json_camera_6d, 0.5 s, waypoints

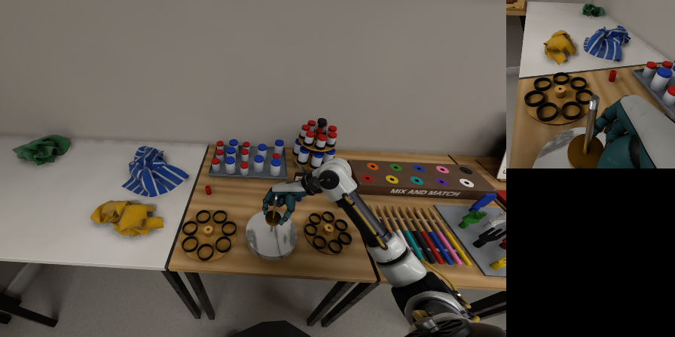R 61 143 627, -32 90 29, -79 -42 44, 26, tips 15 18 124, 14 72 125, 6 45 63, -10 42 57, -22 41 51. Base. Head -20 39. Camera 642, 2 -73 -68
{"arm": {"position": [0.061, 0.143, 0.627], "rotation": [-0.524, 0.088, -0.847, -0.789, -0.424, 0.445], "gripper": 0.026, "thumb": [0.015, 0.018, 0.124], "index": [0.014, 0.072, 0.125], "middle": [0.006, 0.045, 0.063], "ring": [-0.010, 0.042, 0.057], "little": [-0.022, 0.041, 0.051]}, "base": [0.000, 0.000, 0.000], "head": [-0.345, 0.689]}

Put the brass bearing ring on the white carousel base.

{"arm": {"position": [0.060, 0.193, 0.673], "rotation": [-0.526, 0.090, -0.846, -0.789, -0.424, 0.445], "gripper": 0.011, "thumb": [0.015, 0.021, 0.124], "index": [0.014, 0.069, 0.125], "middle": [0.006, 0.045, 0.063], "ring": [-0.010, 0.043, 0.056], "little": [-0.021, 0.041, 0.052]}, "base": [0.000, 0.000, 0.000], "head": [-0.345, 0.689]}
